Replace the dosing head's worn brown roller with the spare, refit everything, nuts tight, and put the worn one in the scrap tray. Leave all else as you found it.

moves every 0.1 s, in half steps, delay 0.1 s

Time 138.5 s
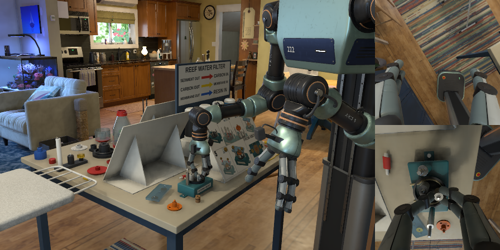C514 R513625556500600500578500438007t500487646i512511646m488510647e585553582 L545577421467594490469500595126t500575645i512426647m488426647e631555451

hold
Rt500505498i500497499m500496499
R498504501t500499500i500499500m500499500
Rt500498500i500501500m500501500
R499502498t500497500i500503500m500503500
R499494498t500497500i500504500m500504500
R498484501t500494500i500507500m500508500
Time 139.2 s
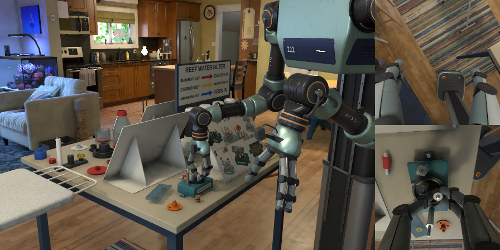C514 R513625556500600500578500438012t500484646i512513647m488512647e585553582 L545577421467594490469500595126t500575645i512426647m488426647e631555451

R496466502t500495499i500505500
R494448496t500497499m500505499
R479438475
R463442452t500501500
R445472429
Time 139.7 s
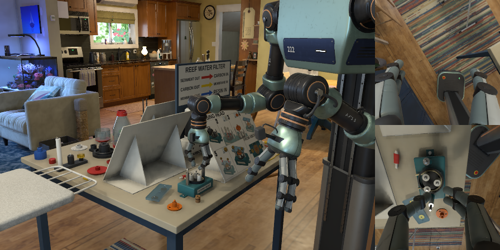C514 R511612552499600500578501438023t500479645i512519647m488519646e584553583 L545577421467594490469500595126t500575645i512426647m488426647e631555451

R435504414
R436532411499500498500
R440548418
R449556434
R462556450
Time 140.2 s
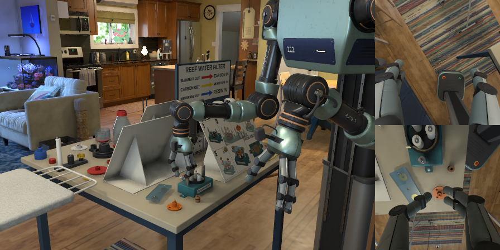C514 R494618528501600500578499437022t500480645i512519647m488520646e567556554 L545577421467594490469500595126t500575645i512426647m488426647e631555451

R472554465
R480548478
R489538487
R493528495
R496520500
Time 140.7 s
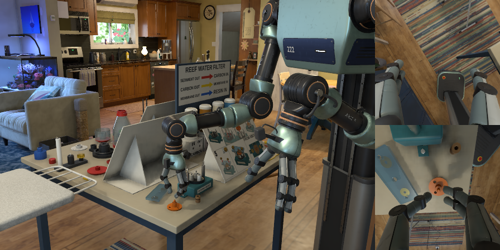C514 R490628522500600500578500438022t500480645i512519647m488520646e561554549 L545577421467594490469500595126t500575645i512426647m488426647e631555451

R498514501
hold
hold
R496504502
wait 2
R496510502
R496518502
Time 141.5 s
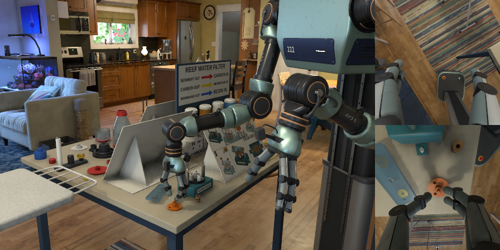C514 R490630522500600500578500438022t500480645i512519647m488520646e561554549 L545577421467594490469500595126t500575645i512426647m488426647e631555451

R496526500
R496530500
R498526501
R498522501
R498518501
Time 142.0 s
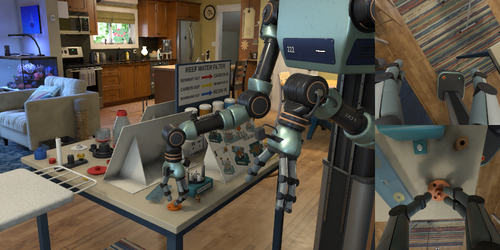C514 R490635523500600500578500438022t500480645i512519647m488520646e559554548 L545577421467594490469500595126t500575645i512426647m488426647e631555451

R496514500
hold
hold
hold
Rt500505500i500495500m500496500
hold
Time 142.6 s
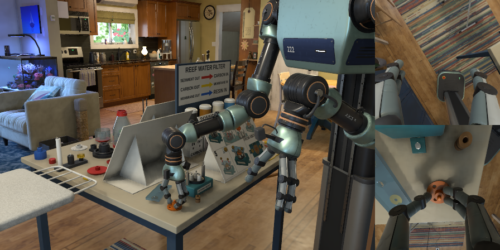C514 R490637522500600500578500438021t500481645i512518647m488519646e558554548 L545577421467594490469500595126t500575645i512426647m488426647e631555451

Ri500495500m500496500
Rt500505500i500495500m500496500
Rt500504500i500495500m500496500
Rt500505500i500495500m500496500
Rt500499500i500500499m500498500
Rt500504498i500496498m500498499
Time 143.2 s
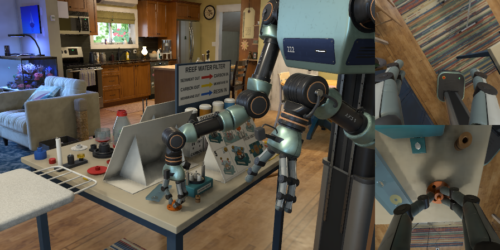C514 R490637522500600500578500438010t500486646i512513647m488514647e558554548 L545577421467594490469500595126t500575645i512426647m488426647e631555451

Rt500509496i500493497m500495498
Rt500512495i500491497m500493497
R498500501m500493497
R498492501i500491497m500492497
R498478501
R497464504
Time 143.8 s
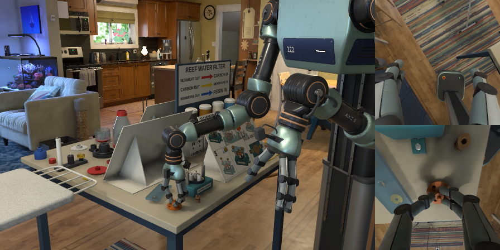C514 R490636522500600500578500438008t500488645i512512647m488513646e559554548 L545577421467594490469500595126t500575645i512426647m488426647e631555451

R501446511
R506426521
R518418540
R527418560
R536434578
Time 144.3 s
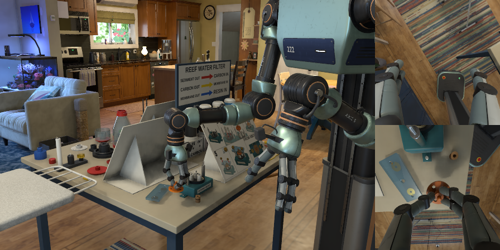C514 R492618527500600500578500437008t500488645i512511647m488513646e566556553 L545577421467594490469500595126t500575645i512426647m488426647e631555451

R543452592
R547476595
R545500591
R536522578
R526536556
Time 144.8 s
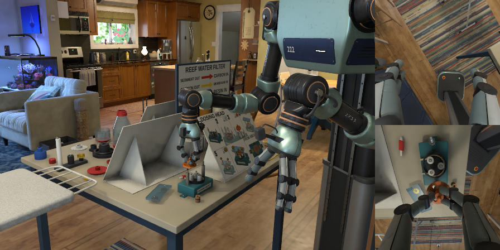C514 R506608553500600500578500438008t500488645i512511647m488513646e578553585 L545577421467594490469500595126t500575645i512426647m488426647e631555451

R516540537
R507540519
R500530509
R500520504
R497512504
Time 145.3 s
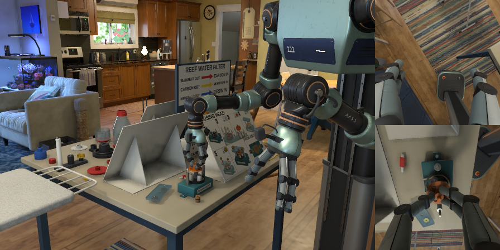C514 R509616559500600500578500438008t500488645i512511647m488513646e581551589 L545577421467594490469500595126t500575645i512426647m488426647e631555451

hold
hold
hold
R498506501500506500500
R500510500500510500500
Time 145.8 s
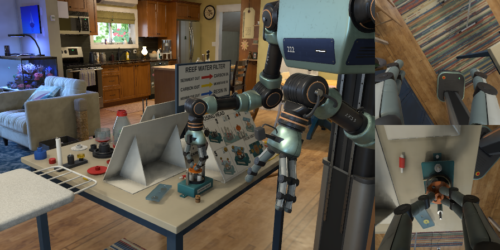C514 R509617560500600500577500436008t500488645i512511647m488513646e581551589 L545577421467594490469500595126t500575645i512426647m488426647e631555451

R500512500
R498512501500502500500
R496512502
R496512502
R496512502
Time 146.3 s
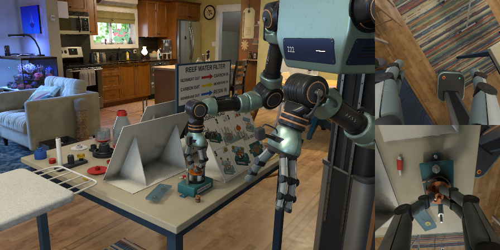C514 R510619560500600500575500434008t500488645i512511647m488513646e582551588 L545577421467594490469500595126t500575645i512426647m488426647e631555451

R498512501
hold
hold
hold
hold
hold
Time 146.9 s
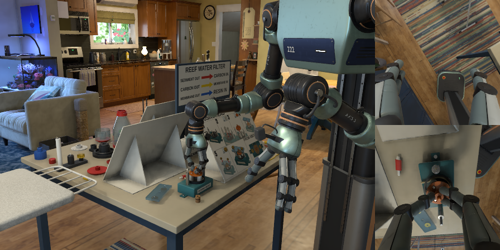C514 R510620560500600500575500434008t500488645i512511647m488513646e582552587 L545577421467594490469500595126t500575645i512426647m488426647e631555451

hold
Rt500508496i500493497m500493497
Rt500503499i500497499m500497499
Rt500499500i500501500m500501500
Rt500498500i500502500m500502500
Rt500497500i500503500m500503500
Rt500496500i500504500m500504500
Rt500490500i500512500m500511500
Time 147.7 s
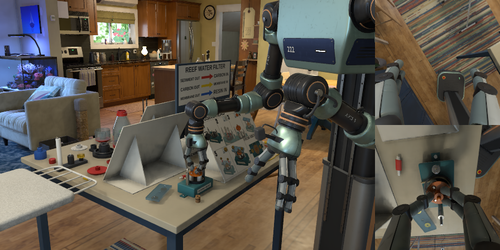C514 R510620560500600500575500434015t500484645i512514647m488516646e582552587 L545577421467594490469500595126t500575645i512426647m488426647e631555451

Rt500483500i500519500m500518500
Rt500477500i500524500m500524500
Rt500481500i500519500m500518500
hold
hold
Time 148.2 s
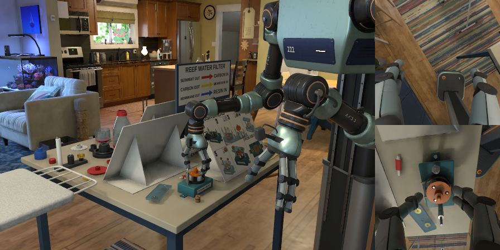C514 R510620560500600500575500434062t500460646i512539647m488539647e582552587 L545577421467594490469500595126t500575645i512426647m488426647e631555451

hold
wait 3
R496502502
R496494502
R496484500
R490470498
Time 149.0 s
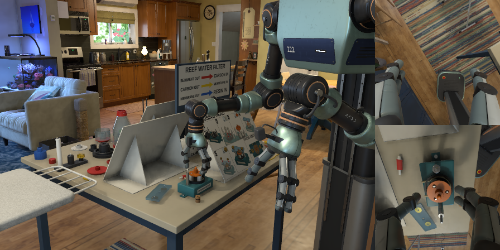C514 R510618559500600500575500434067t500458646i512541647m488541646e581551588 L545577421467594490469500595126t500575645i512426647m488426647e631555451

R479454493
R445462478501498497500
R410478462499494498500
R392504453500482500500
R393528455502470499500
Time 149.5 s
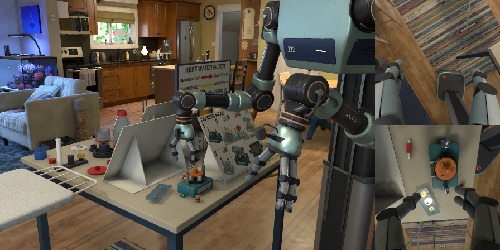C514 R493610552500600500579499439067t500457646i512541647m488542646e566553577 L545577421467594490469500595126t500575645i512426647m488426647e631555451

R407548461500466500500
R427562469501468502500 L498502505
R453568481501472502500
R473566491501476502500
R487556497499484503500
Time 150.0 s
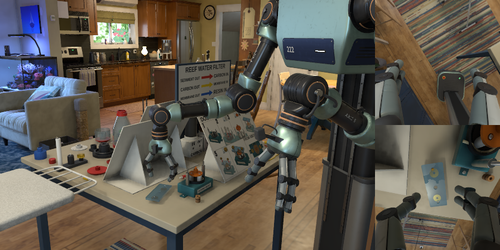C514 R476625544501600500593499463067t500457646i512542647m488542646e549551563 L545577421467594490469500595126t500575645i512426647m488426647e631555451

R494540501499490503500
R496526500
R496516500
R496510502500500500500
hold
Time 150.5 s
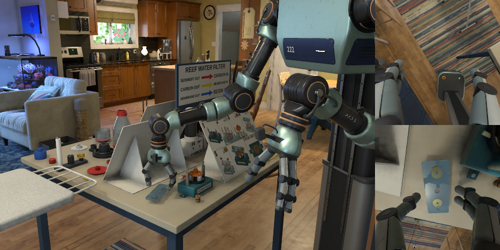C514 R475630544500600500594500467067t500457646i512542647m488542646e548550562 L545577421467594490469500595126t500575645i512426647m488426647e631555451

hold
R496516500
R495524498
R495530498
R496530500
R494524501
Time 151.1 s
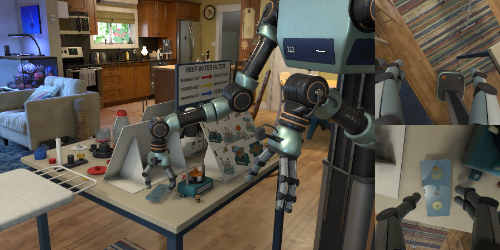C514 R475634544500600500595500467067t500457646i512542647m488542646e546550560 L545577421467594490469500595126t500575645i512426647m488426647e631555451

R496518502
R496512502
hold
hold
hold
Rt500505500i500495500m500495500
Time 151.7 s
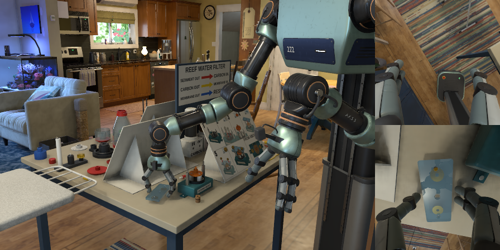C514 R475637544500600500594500467067t500457646i512542647m488542646e545549560 L545577421467594490469500595126t500575645i512426647m488426647e631555451

hold
Rt500505500m500495500
Rt500505500i500495500m500495500
Rt500505500i500495500m500495500
Rt500505500i500495500m500495500
Rt500501500i500499500m500499500
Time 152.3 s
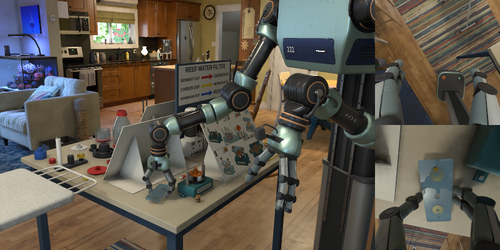C514 R475637544500600500594500467054t500464646i512535647m488535647e545549560 L545577421467594490469500595126t500575645i512426647m488426647e631555451

Rt500505499i500496499m500496500
Rt500511498i500492498m500493499
Rt500515497i500489498m500490498
R496500502t500514497m500490498
R496492502t500514497i500489498m500489498
R498478501500502500500t500514497
R500462500500506500500
R507442505499510498500
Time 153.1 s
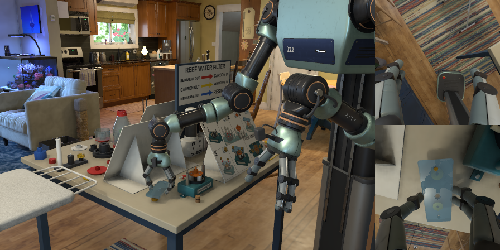C514 R475633544500600500594500466051t500466645i512534647m488534647e546550561 L545577421467594490469500595126t500575645i512426647m488426647e631555451

R521422512499516498500
R542418522500520500500
R568426533500520500500
R585444541499520498500
R592468542499520498500
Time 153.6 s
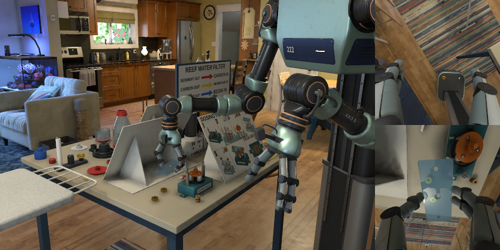C514 R488612549499600500587501451051t500466645i512534647m488534647e560554571 L545577421467594490469500595126t500575645i512426647m488426647e631555451

R584490539501518497500
R570506533501514497500
R553514525499512498500
R538518519499510498500
R521518512
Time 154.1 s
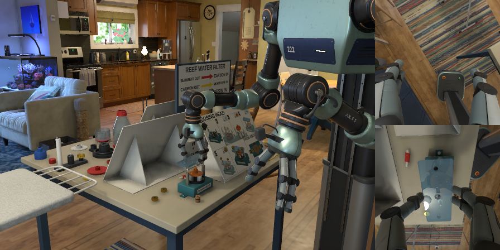C514 R508610558500600500579501439051t500466645i512534647m488534647e578551588 L545577421467594490469500595126t500575645i512426647m488426647e631555451

R508516507499502498500
R502510504
hold
hold
hold
R496508502
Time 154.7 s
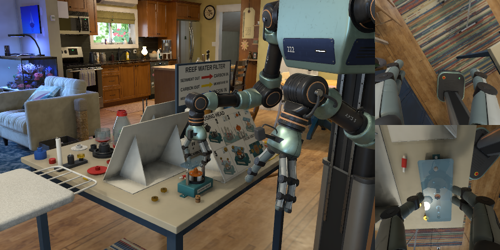C514 R510612559500600500578500438051t500466645i512534647m488534647e581550590 L545577421467594490469500595126t500575645i512426647m488426647e631555451

R495510503
R496512502
R496512502
R496512502
R498512501
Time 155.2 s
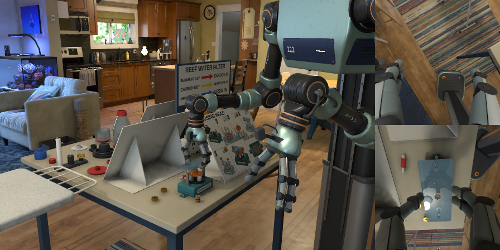C514 R510614559500600500578500438051t500466645i512534647m488534647e581551590 L545577421467594490469500595126t500575645i512426647m488426647e631555451

R498514501
R496516502
R496516502
R496516502
R498514501
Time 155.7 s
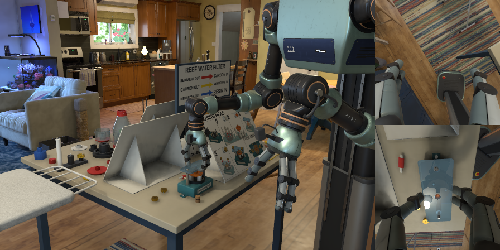C514 R510617559500600500578500438051t500466645i512534647m488534647e581551588 L545577421467594490469500595126t500575645i512426647m488426647e631555451

R496512502
R496508502
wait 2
Rt500507499i500494499m500494499
Rt500499500i500499500m500499500
Rt500498500i500502500m500502500
Rt500497500i500503500m500503500
R496504502t500497500i500504500m500504500
Rt500494500i500506500m500506500
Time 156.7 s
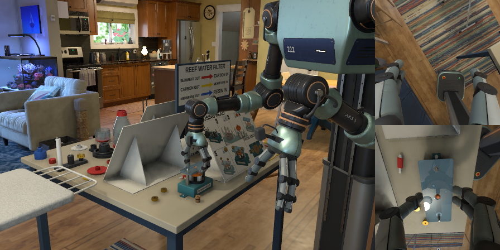C514 R510618559500600500578500438057t500463646i512537647m488537647e581552588 L545577421467594490469500595126t500575645i512426647m488426647e631555451

R498502501500502500500i500504500m500504500
hold
R498504501
hold
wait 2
R496498502
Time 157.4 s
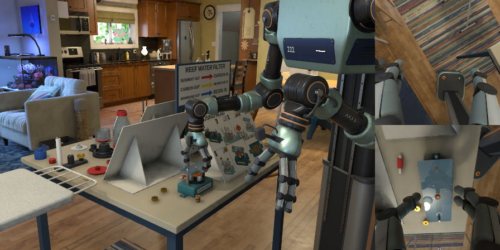C514 R510618559500600500578500437066t500458645i512541647m488540647e582551588 L545577421467594490469500595126t500575645i512426647m488426647e631555451

R496486502
R498474501
R498468501
R496476502
R496490502
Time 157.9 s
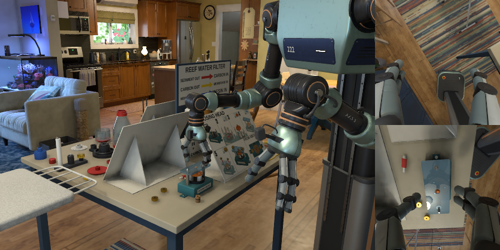C514 R510611559500600500578500437066t500458645i512541647m488541647e581550590 L545577421467594490469500595126t500575645i512426647m488426647e631555451

hold
hold
R481500498500506500500t500504500i500496500m500496500
R462496494500514500500t500512500i500488500m500488500
R436496492500524500500t500512500i500488500m500488500
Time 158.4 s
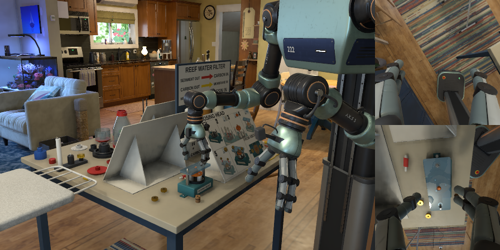C514 R506609559500600500574500433059t500462646i512537647m488537647e578551589 L545577421467594490469500595126t500575645i512426647m488426647e631555451

R413504487500530500500t500512500i500488500m500488500
R398522483500534500500t500502500i500498500m500499500
R398544483500530500500t500506499i500495499m500495499
R417566485500518500500t500502500i500499500m500499500
R445578492t500506499i500495499m500495499
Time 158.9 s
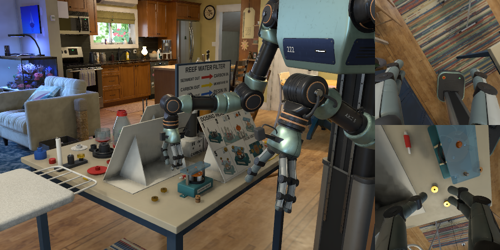C514 R484615555501600500555499417038t500472645i512527646m488527646e560552578 L545577421467594490469500595126t500575645i512426647m488426647e631555451

R468578498t500502500i500497500m500498500
R485566501t500503500m500498500
R494550501t500507498i500495499m500495499
R496536500t500501500i500499500m500499500
R496524502t500505499i500496499m500496499
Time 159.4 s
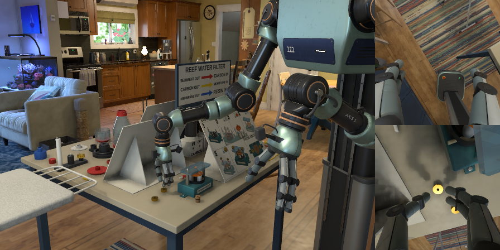C514 R478631554500600500555500416027t500479644i512522646m488523646e551551569 L545577421467594490469500595126t500575645i512426647m488426647e631555451

R496516502t500497501i500501501m500501501
Rt500497501
hold
hold
R499512503500502500500
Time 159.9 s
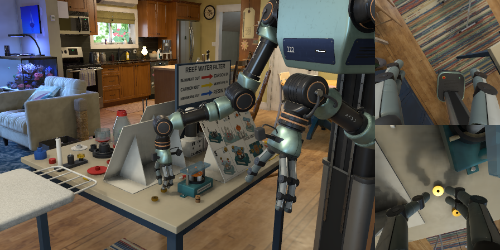C514 R478633554500600500555500416030t500476645i512523647m488523647e550551568 L545577421467594490469500595126t500575645i512426647m488426647e631555451

R501520502
R498524501
R496524500
R496520500
R496516500
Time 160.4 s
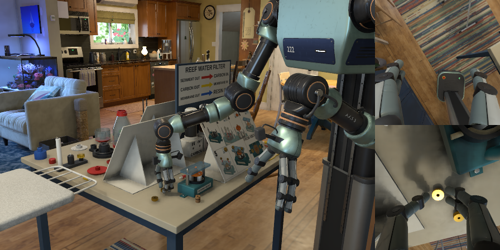C514 R479638554500600500554500416030t500476645i512523647m488523647e549551567 L545577421467594490469500595126t500575645i512426647m488426647e631555451

hold
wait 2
Rt500505500i500495500m500495500
hold
Ri500495500m500495500
Rt500505500i500495500m500495500
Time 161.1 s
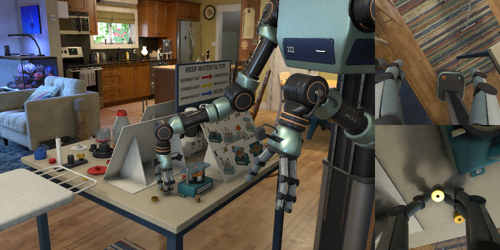C514 R479638554500600500554500416024t500479645i512520647m488520647e549550567 L545577421467594490469500595126t500575645i512426647m488426647e631555451

Rt500505500i500495500m500495500
Rt500499500i500498500m500495500
Rt500503499i500497499m500498499
Rt500509496i500493497m500495497
R496506502t500515494i500490496m500492496
